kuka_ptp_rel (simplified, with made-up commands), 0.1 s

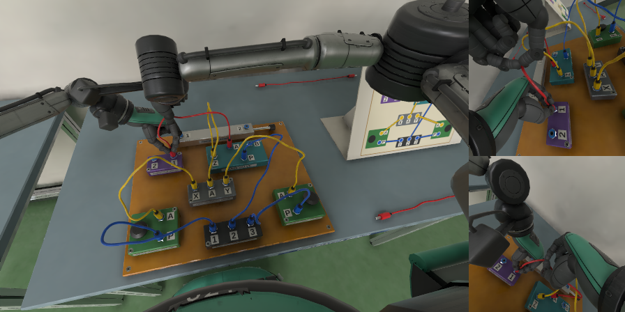R joints 96 21 -94 108 47 -80 84, 484 59 989, 10 1 -99, 98 14 10, 0, tips 17 39 107, 19 52 108, 6 45 63, -10 43 56, -22 42 51. L joints 75 47 -83 92 106 -53 -29, 482 83 882, -21 -11 -97, -41 91 -2, 2, tips 17 -38 124, 24 -53 125, 6 -57 125, -10 -41 60, -22 -40 55. Torso joints 272. Base. Head -11 49. Camera 115 -15 1317, 57 -13 -81, -20 -98 2

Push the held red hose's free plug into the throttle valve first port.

R: PTP_REL {A1 -0.02, A2 0.03, A3 -0.03, A4 0.17, A5 -0.09, A6 -0.08, A7 0.12}
R: GRIP(1.3)
R: SET_thumb({thumb_x -1.0, thumb_y -9.5, thumb_z 1.0})
R: SET_index({index_x -1.5, index_y 10.5, index_z 1.0})
R: SET_middle({middle_x 0.0, middle_y 0.0, middle_z 2.6})
R: SET_ring({ring_x 0.0, ring_y -1.0, ring_z 3.6})
R: SET_little({little_x 0.0, little_y -0.2, little_z 2.0})
L: PTP_REL {A1 0.24, A2 0.28, A3 0.12, A4 0.58, A5 -0.11, A6 -0.17, A7 0.48}
L: GRIP(2.3)
L: SET_thumb({thumb_x 0.6, thumb_y 1.9, thumb_z 0.5})
L: SET_index({index_x 0.4, index_y -1.7, index_z 0.0})
L: SET_middle({middle_x 0.0, middle_y -1.6, middle_z 0.5})
L: SET_little({little_x -0.3, little_y -0.1, little_z -1.3})
